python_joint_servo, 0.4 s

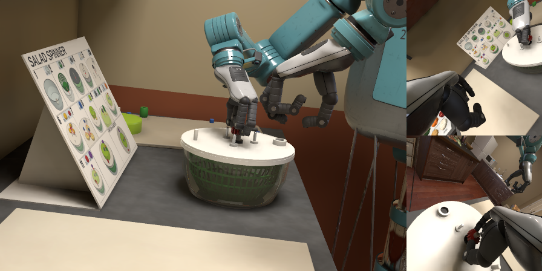R joints 19 35 -16 107 65 -83 -39, 411 -211 129, 0 0 -100, 39 92 0, 12, tips 17 27 106, 18 64 108, 7 44 66. L joints 79 22 -79 71 82 -55 -9, 571 46 222, 0 0 -100, -57 82 0, 10, tips 18 -29 107, 18 -65 108, 7 -44 74. Torso joints 474. Base. Camera 1218 541 402, -67 -70 -25, -74 66 11
right.servo_j([0.335, 0.605, -0.275, 1.876, 1.128, -1.453, -0.683])
right.gripper.move(0.012)
right.move_thumb(0.017, 0.027, 0.106)
right.move_index(0.018, 0.064, 0.108)
right.move_middle(0.007, 0.044, 0.066)
left.servo_j([1.377, 0.386, -1.380, 1.242, 1.436, -0.959, -0.162])
left.gripper.move(0.010)
left.move_thumb(0.018, -0.029, 0.107)
left.move_index(0.018, -0.065, 0.108)
left.move_middle(0.007, -0.044, 0.074)
torso.move(0.474)
base.move(0.000, 0.000, 0.000)

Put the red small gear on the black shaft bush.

right.servo_j([0.320, 0.601, -0.281, 1.855, 1.119, -1.428, -0.706])
right.gripper.move(0.010)
right.move_thumb(0.017, 0.028, 0.105)
right.move_index(0.019, 0.060, 0.106)
left.servo_j([1.377, 0.386, -1.380, 1.241, 1.436, -0.959, -0.163])
left.move_thumb(0.018, -0.030, 0.107)
